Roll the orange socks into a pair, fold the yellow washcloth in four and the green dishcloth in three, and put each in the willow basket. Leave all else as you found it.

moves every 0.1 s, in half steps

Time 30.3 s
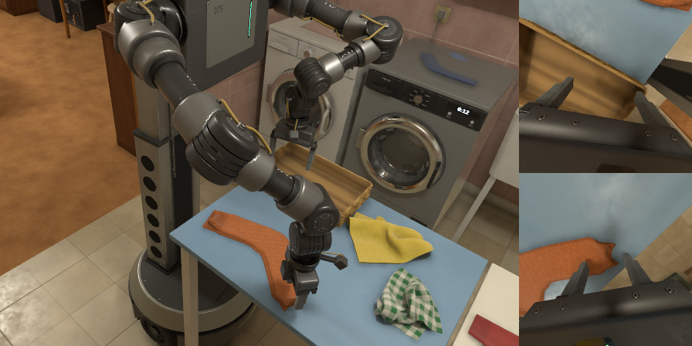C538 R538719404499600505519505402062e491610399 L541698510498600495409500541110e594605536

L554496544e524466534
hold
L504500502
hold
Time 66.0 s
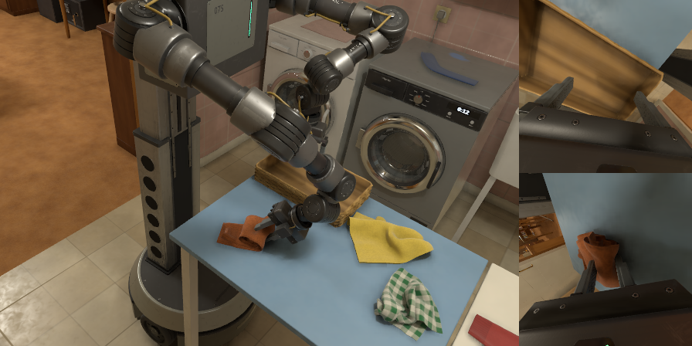C538 R518722457436573526567569473039e520624437 L548697516500600499409500541110e597601541

R498506499500500500490
R506514496499500497490
R505506498500500500490 L504502495502500501500
R503500499500500500490 L503500499
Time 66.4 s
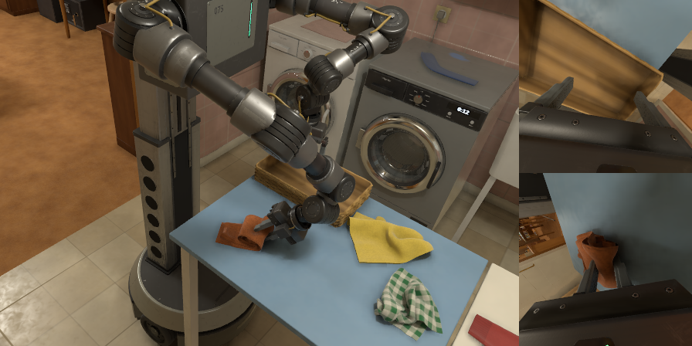C538 R517723457435572526566570473032e520625438 L548697516500600500409500541110e597601540

R505502498499500497490
R508506497499500497490
R504502497499500497491
R501500498501500498491
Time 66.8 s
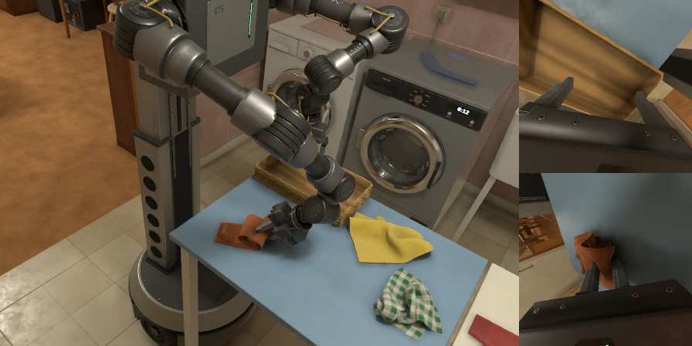C538 R518724457437573526568568473021e520625438 L549697516500600500409500541110e597601540

R498498499501500498490
R500498500500500500493
R500500500498500499493
R502502501500500500493
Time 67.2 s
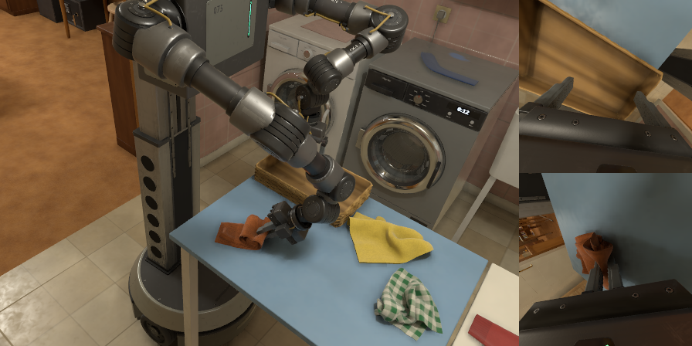C538 R518724457437573525568568472009e520624437 L548697516500600500409500541110e597601540

R500502500500500500495
R506498496499500497495
R536482484492500480495
R569464471485500462500
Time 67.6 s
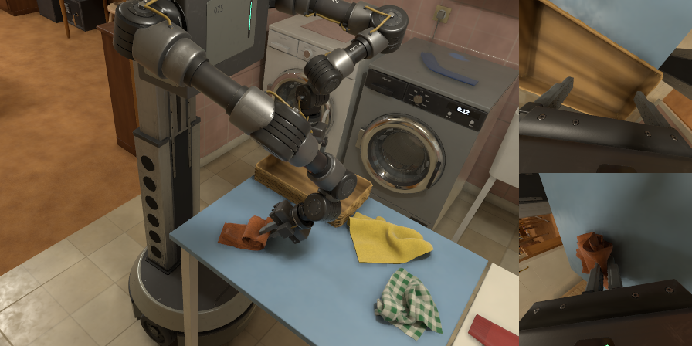C538 R522722455442578523572563471009e520623436 L548697516500600500409500541110e597601540

R575454470480500450500
R552458481480500446500
R513466495476500439500
R484470510474500434500e424472401
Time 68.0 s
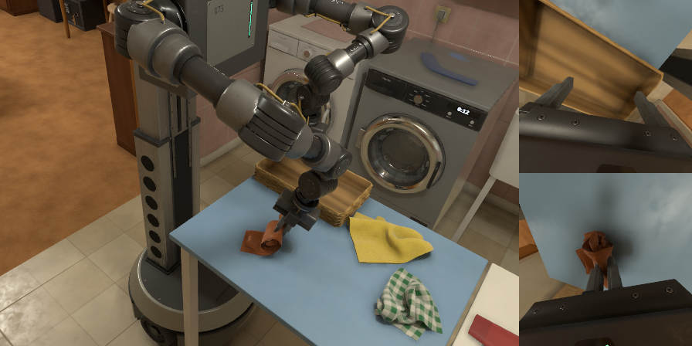C538 R530715452473596510589529464008e513610418 L548697516500600500409500541110e597601540

R458476522471500431500e431492422
R444480528472500429500e449514453
R439494530475500437500e476534486
R444508528482500449500e491552509
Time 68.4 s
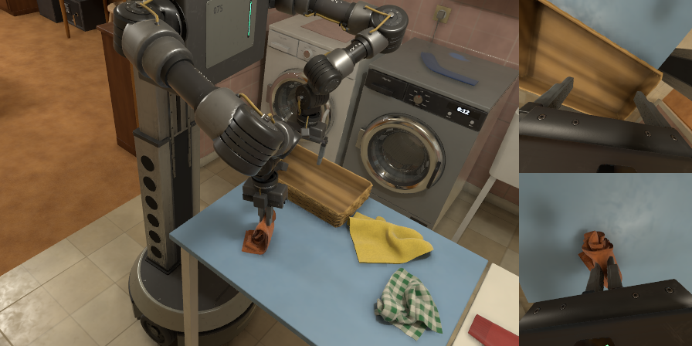C538 R520712457515599493591483463008e503611408 L548697516500600500409500541110e597601540

R453528524484498459500e491582522
R459544520485498466527e481604526
R470538516490500475500e481588524
R483522507e491544514
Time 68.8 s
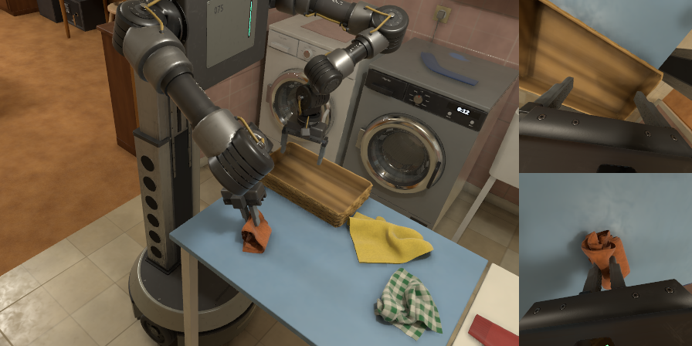C538 R513718460534593486586463465021e500627412 L548697516500600500409500541110e597601540

hold
hold
hold
R500498500
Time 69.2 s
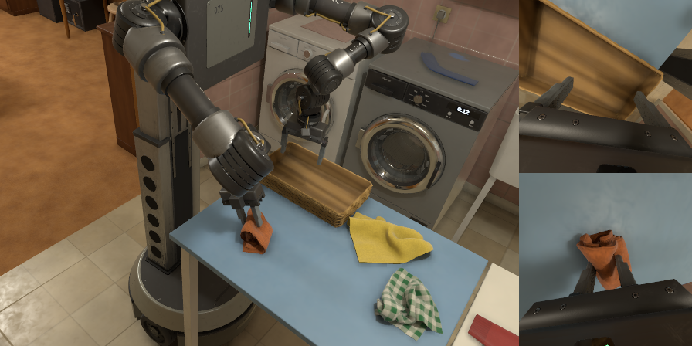C538 R512719461535593486586462465035e500628413 L548697516500600500409500541110e597601540

R491480505502500505500
R480458510505498512505
R480444510506500516500e545440513
R487446505506500519500e535428501
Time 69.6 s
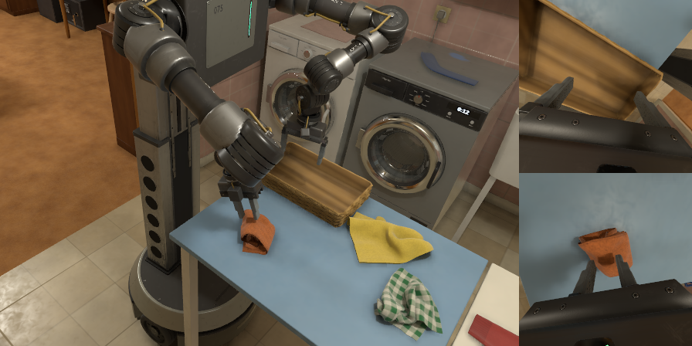C538 R509711462528595489588469464040e504623414 L548697516500600500409500541110e597601540

R515452496506500521500
R544456488508500524500
R576458477508500524500
R594462470511500523500
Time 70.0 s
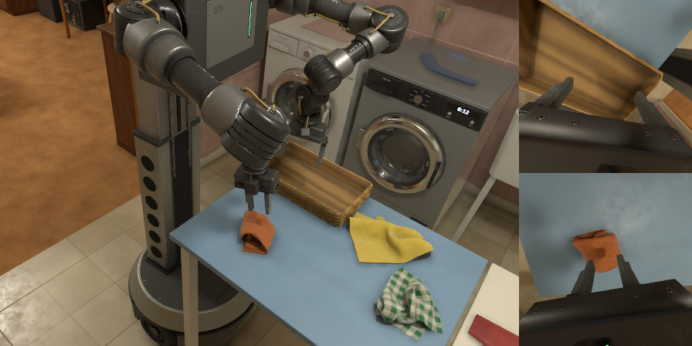C538 R518703459514599493592484463040e505609410 L548697516500600500409500541110e597601540

R602464463511500523500
R600468460511500523500
R582472451507496517500e504456497 L499500497497500501500
R563478448504492511500 L495502493495498502500
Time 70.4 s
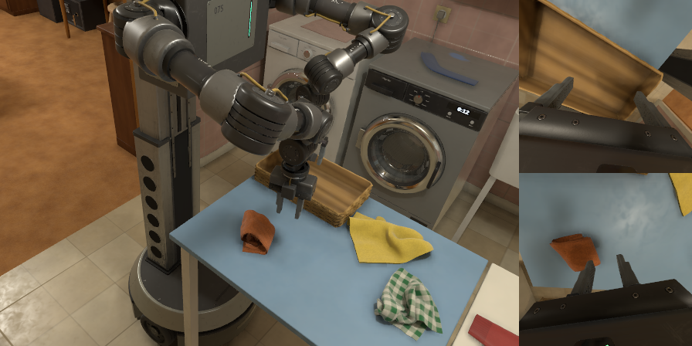C538 R536697451501600500593499464040e505599408 L548697516499600499409500541110e597601541

R547482445503490504500 L487504480492498503500
R541482444502488501500 L479506470491498505500
R541482444500486500500 L472508453489498504500
R540484446498486499500 L465510439489498504500
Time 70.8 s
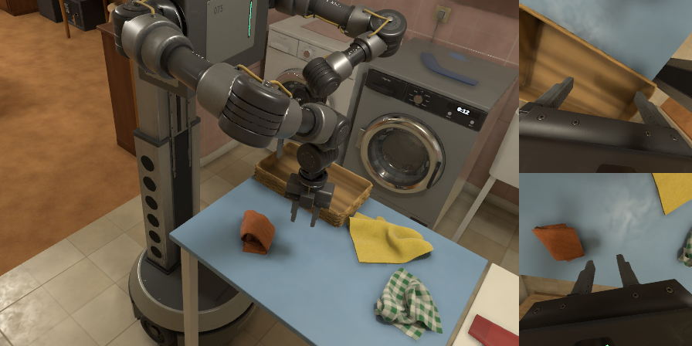C538 R544694440500600500596500472040e504595406 L544699509497600493408500539110e596603540

R539486448498486499500 L456512425489498504500
R537486447500486500500 L450514416489500504500e464522447
R537486447500486500500 L441516402489500504500e452520434
R537488447500486500500 L434518393489498504500
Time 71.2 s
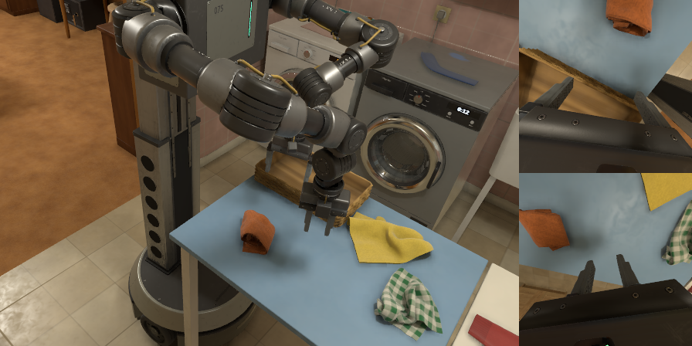C538 R551691430499600500598501481040e504592406 L535701493495599487408500539110e589608530

R536490449498486499500 L429520381488498505500
R533492450498486499500 L425522375488498505500
R531494450498486499500 L424522368489498504500e414526425
R531496450500486500500 L421522366489498504500e403524424
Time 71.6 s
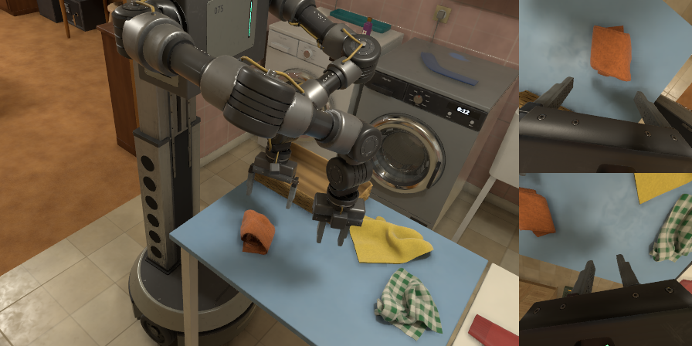C538 R557690421500600500599500490040e505591408 L521706469492598481407500538110e575613516

R522498464 L440516400
L467508448495500502500
hold
R503498504
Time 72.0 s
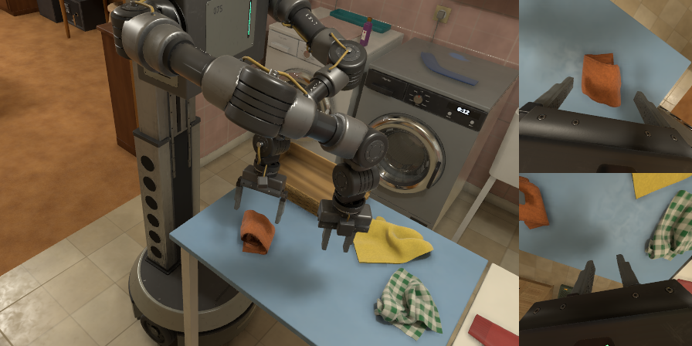C538 R559690417500600500600500493040e507591409 L514707459491597478407500537110e565616509

hold
hold
hold
R496500498 L501502498
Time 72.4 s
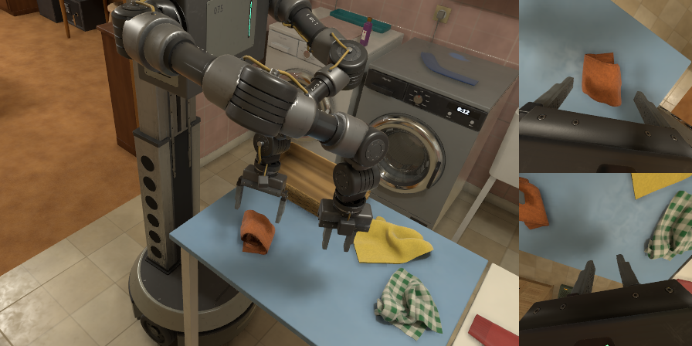C538 R559690417500600500600500493040e507591409 L515707459491597478407500538110e566616510

hold
hold
hold
hold
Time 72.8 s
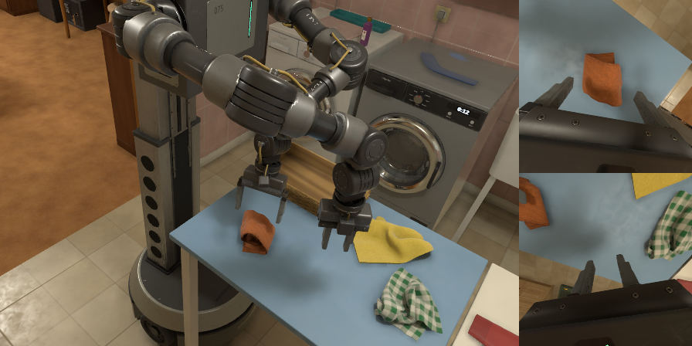C538 R559690417500600500600500493040e506591409 L515707459491597478407500538110e566616510

hold
L498526495
L498550490
L497568492
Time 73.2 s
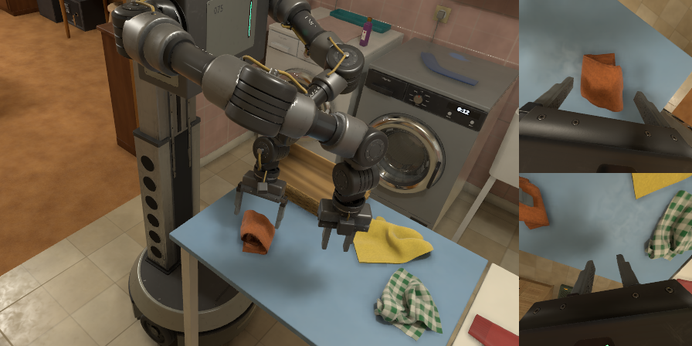C538 R559690417500600500600500493040e506591409 L515713458491597478407500538110e564619510

L500568496e482560514
L500564500e485560517
L501560503
L502540501
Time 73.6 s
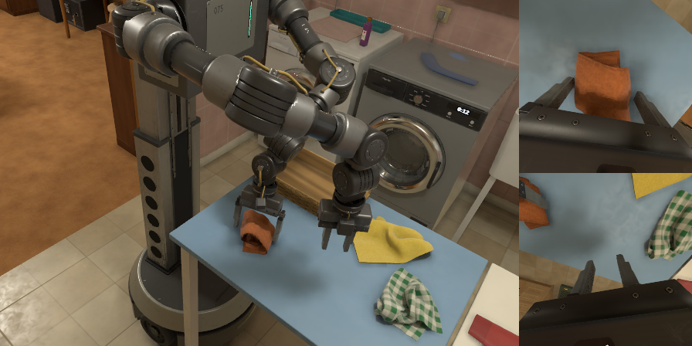C538 R559690417500600500600500493040e506591409 L515725458491597478407500538110e561629512

L500518500
hold
L498498499500500500460
L500498500500500500460
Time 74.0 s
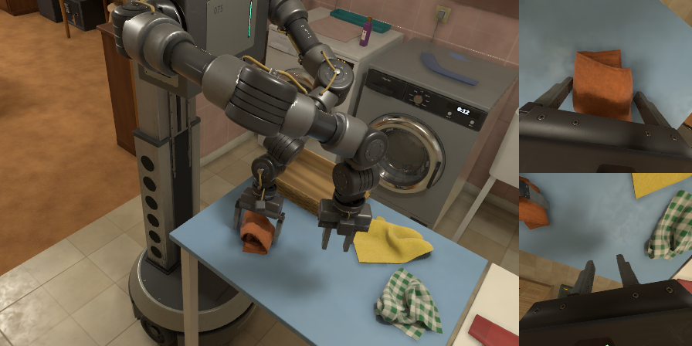C538 R559690417500600500600500493040e506591409 L515726458491597478407500538105e560631512

L500498500500500500460
L500500500500500500460
L500500500500500500490
L499500502500500500490
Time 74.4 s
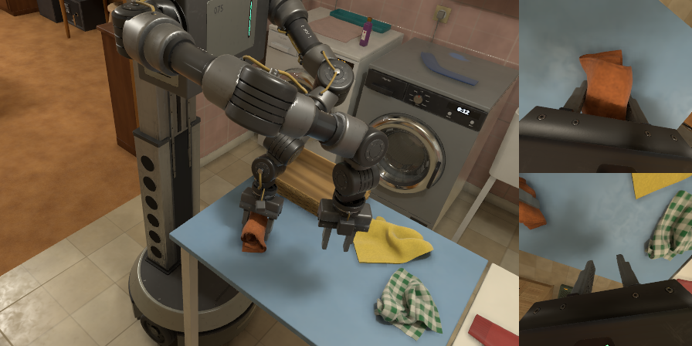C538 R559690417500600500600500493040e506591409 L515726458491597478407500538058e560631512

L499500502500500500490
L500500500500500500490
L500500500500500500490
L500500500500500500490
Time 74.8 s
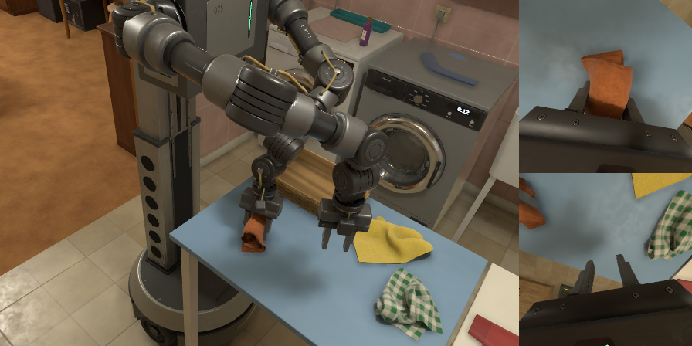C538 R559690417500600500600500493040e506591409 L515726458491597478407500538049e560631512

L500500500500500500490
L500500500500500500490
L500500500500500500490
hold
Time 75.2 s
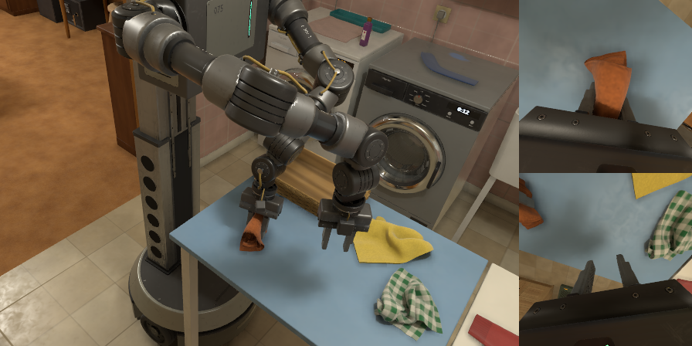C538 R559690417500600500600500493040e506591409 L515726458491597478407500537030e560631512

L500500500500500500497
hold
L501496503
L504472511
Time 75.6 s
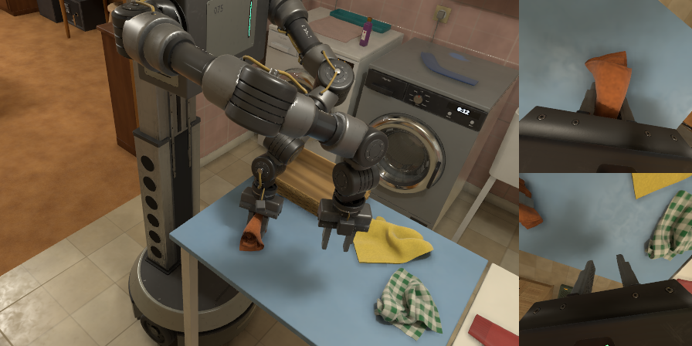C538 R559690417500600500600500493040e506591409 L515726458491597478407500538027e560630512

L506444519
L509424522
L510420525500500500504e538448503
L510420525e537442502
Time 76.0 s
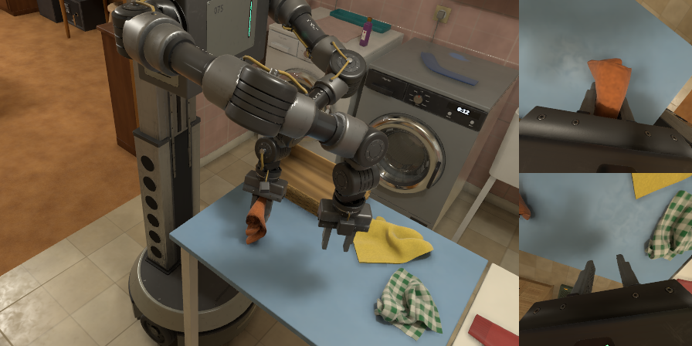C538 R559690417500600500600500493040e506591409 L517712462491597477407500537030e567624513

L508424524
L506448516500500500497
hold
hold
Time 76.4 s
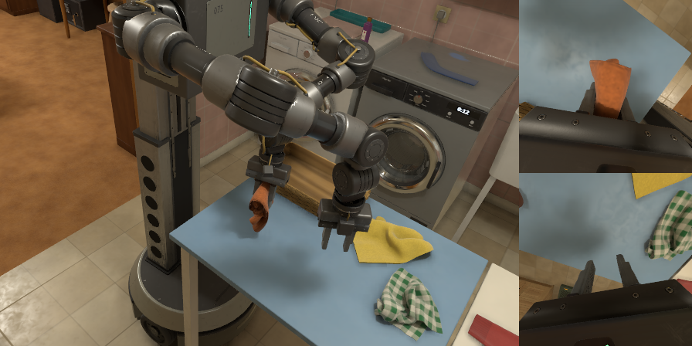C538 R559690417500600500600500493040e506591409 L518704465491597477407500537029e571616514

hold
hold
hold
hold
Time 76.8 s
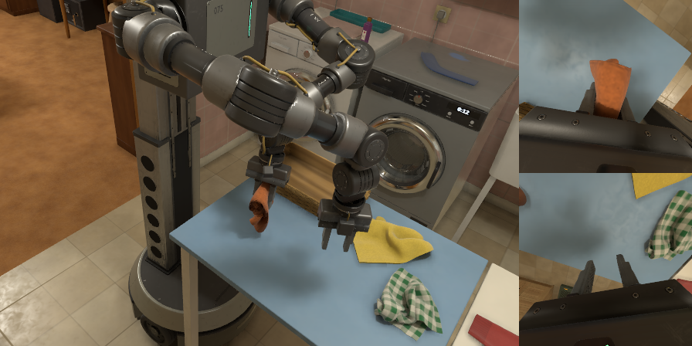C538 R559690417500600500600500493040e506591409 L517704465491597477407500537029e571616514

hold
hold
hold
hold
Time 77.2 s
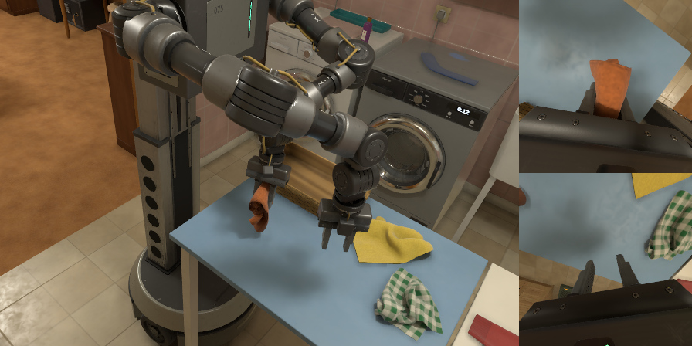C538 R559690417500600500600500493040e506591409 L517704465491597477407500538029e571616514

L511482532504528495500
L524466565509556491500
L536456591511574486500
L538460596511576486500
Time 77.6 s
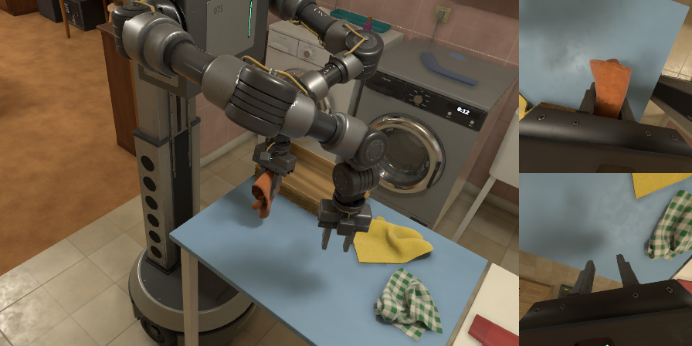C538 R559690417500600500600500493040e506591409 L522698476491598485425503566029e576610516

L540464597511576486500
L540470597511576486500e533446523
R498500499 L540476597511578486500e526448519
L542482601511578486500
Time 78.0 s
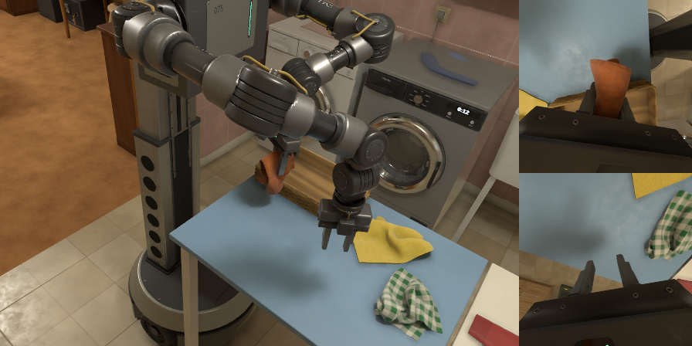C538 R559690417500600500600500493040e506591409 L529693494495600495466503594029e582600520

L545490604513578486500
L548496608514576489500
L550502613517576493500
L552504617519576494500
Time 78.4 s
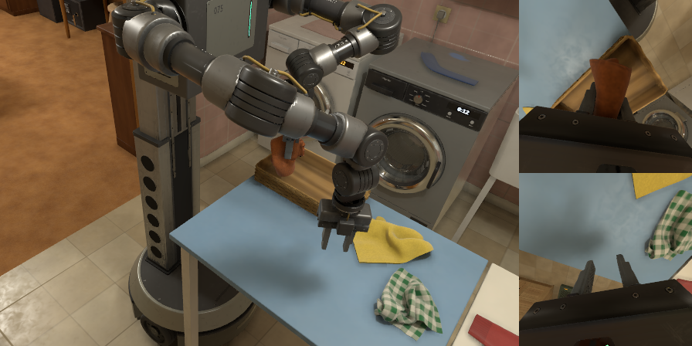C538 R559690417500600500600500493040e506591409 L538692514502600505515495599029e588596526

L555508616519576494500
L554510609517574493500e524492529
L549516595518564495500e510484516
L545524577517550493500
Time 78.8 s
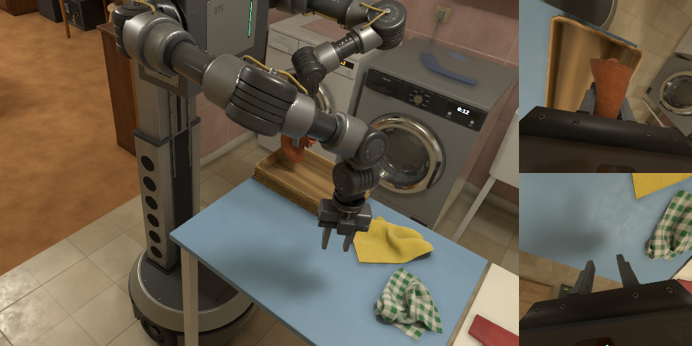C538 R559690417500600500600500493040e506591409 L548694534510599513556484581029e592595532

L539548561517530493500
L533572547513512491500
L524584529506502496500
L508582511497500501500e511582541
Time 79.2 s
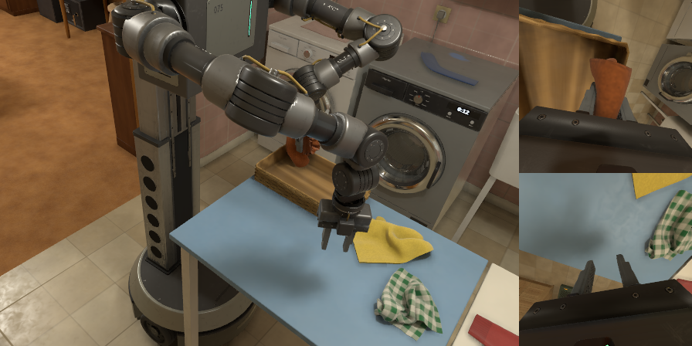C538 R559690417500600500600500493040e506591409 L554707542515597518563476574029e593605535

L492576494486500511500
L482570482479500516500e527574591
L483566481474500521500e529576623
L486558482474500521528e524576638
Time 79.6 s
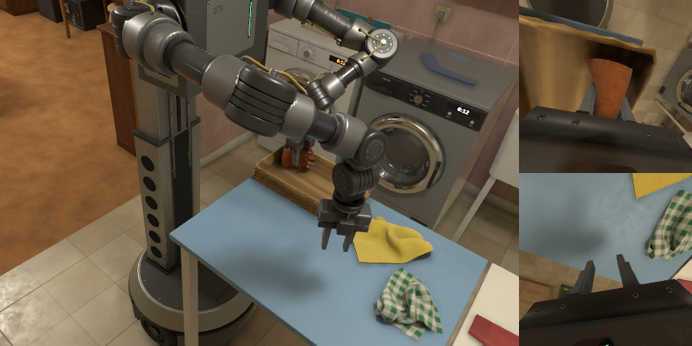C538 R559690417500600500600500493040e506591409 L551721539504600507564492576029e597619551

L494538490480500513500
L500516496
hold
L497492496
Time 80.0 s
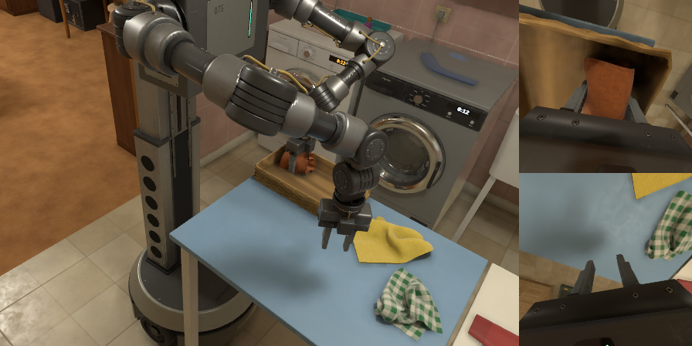C538 R559690417500600500600500493040e506591409 L551724538501600500565499576057e599626563

L499458497
L500422500
L500404500
R499500502501498498500 L500408500500496500490
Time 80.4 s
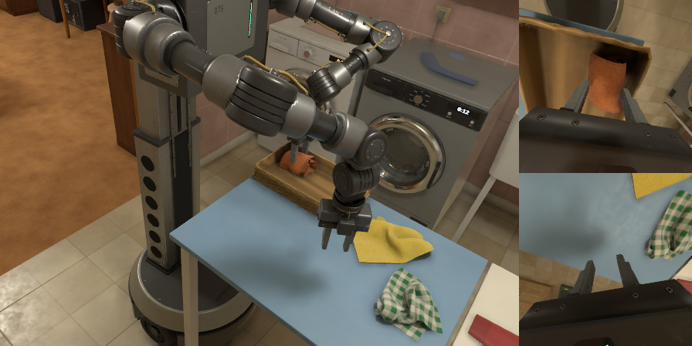C538 R559690417500600500600500493040e506591409 L551711538501600499565500576057e601618561

R502500501504496497500 L503428493502486501479
R506502505506494496500 L514442480502470501500
R519504516507492495500 L536456453502454501500
R533508529510488494500 L563464426500442500500e507440495
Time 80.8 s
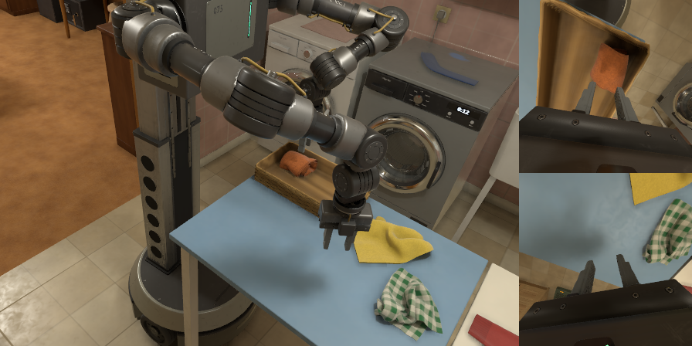C538 R561690419502600504600498497040e506591408 L555700533500600500547500588036e603606558

R547510541512488493500 L586470397500436500500e504444491
R553514546512486493500 L598474381500434500500e500454482
R553514546512488493500 L599478379500434500500e493470472
R551512545511488492500 L594484384500432500500e490482466
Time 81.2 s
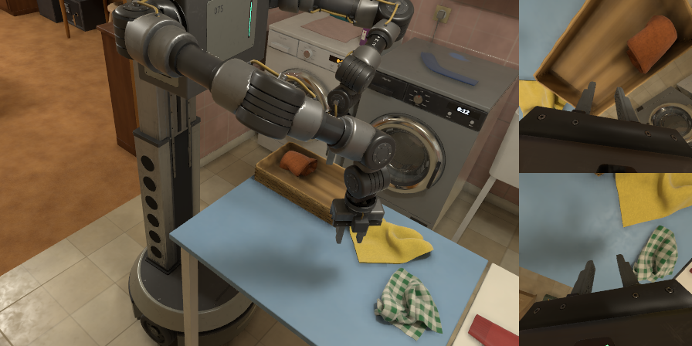C538 R571693427506599512600493505040e511595413 L572696511500600501506499600036e603598555

R549510541507492495500 L582492400497432501500e488496465
R545510540 L572498415497432501500
R544508537 L565502425496434503500
R541510535 L562504432496434503500
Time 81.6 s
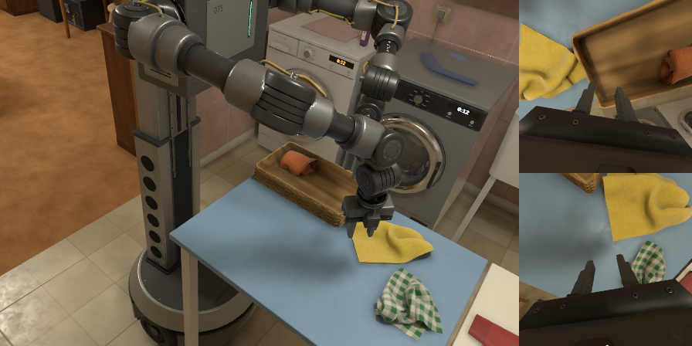C538 R579695434507599514599491508040e517598422 L586695495498600499463500593036e601598549

R541510535 L561506434496432503500
R539510534 L557508439499432502500
R539508534 L555512442498432504500
R536508531 L549514450497438501500
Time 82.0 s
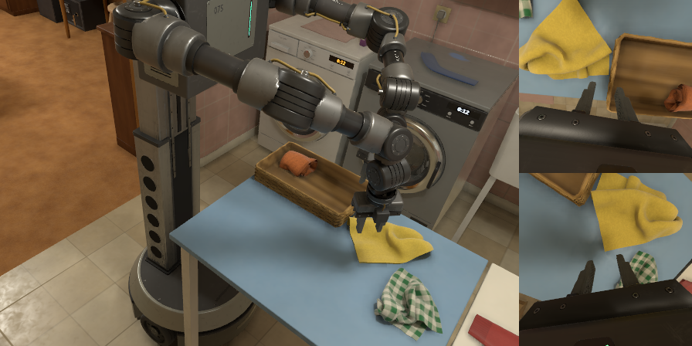C538 R587697441507599514599491508040e524601432 L597697483496600497426499568036e597602542

R525506521 L533512469497458501500
L513506486498480499500
hold
hold
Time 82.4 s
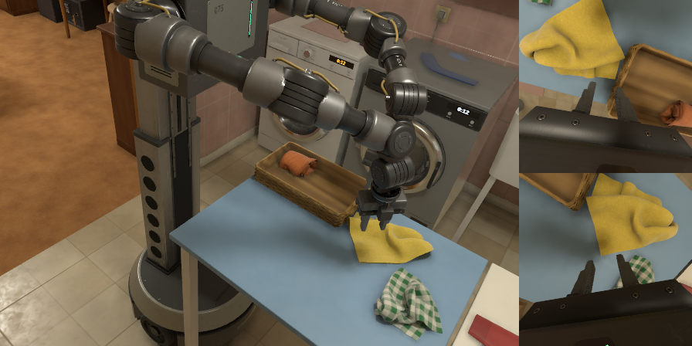C538 R589697443507599514599491508040e526603438 L600698481497600496418500557036e595604539

R498498499
R500502500 L500504500
R500516500e498510495 L502516501e499512497
R499534502e498530495 L502534501e499530497
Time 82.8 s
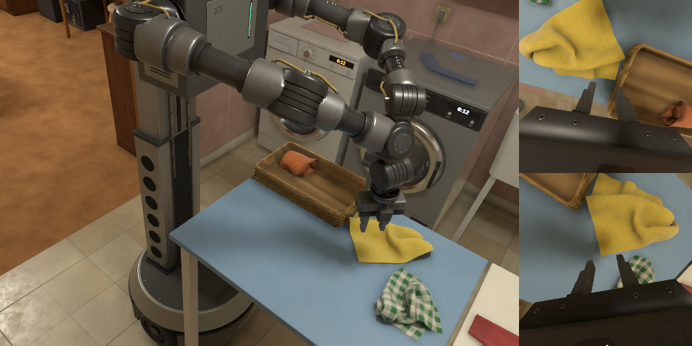C538 R589699443508599514599491508040e526604438 L600700481497600496418500557036e595605539

R500550500e498548495 L500550500e501548498
R501558498e500558500 L500560500e498556499
R501562498e501560503 L500562500e498560499
R499562502e501560503 L500560500e498558499
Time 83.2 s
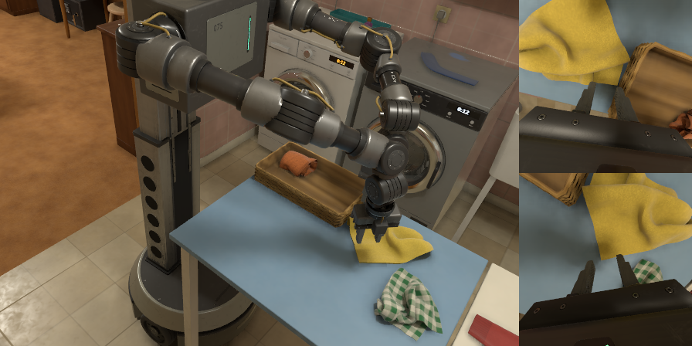C538 R589710443508599514599491508040e526614438 L600711481497600496418500557036e595615539

R501554503e500554500 L500552500e498554499
R499546502e500548496 L500544500e500548500
R500528500e499532493 L498530499e501536503
Re497512496
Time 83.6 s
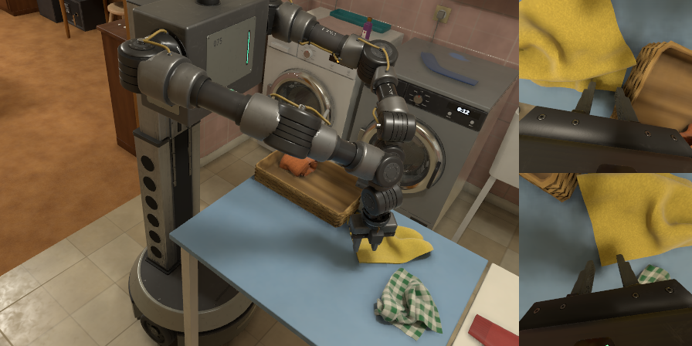C538 R589718443508599514599491508040e526623437 L600719480497600496418500557036e595624539

hold
L499498502
hold
hold
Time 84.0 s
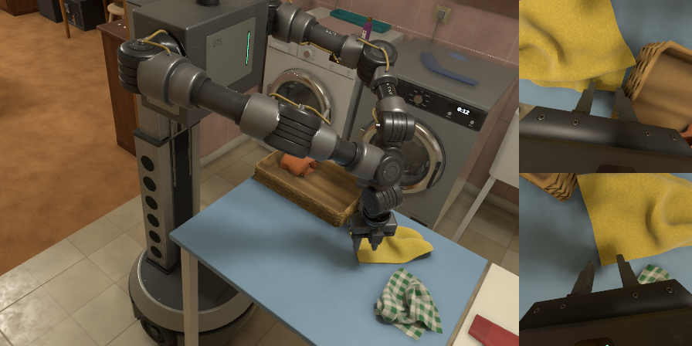C538 R589718443508599514599491508040e526623437 L600719481497600496418500557036e595624539

R496518498489506499500 L496514505500498500500
R495532497481510498500 L488528512
R494538499481510498500 L478534518500498500500
R496530498 L472532520
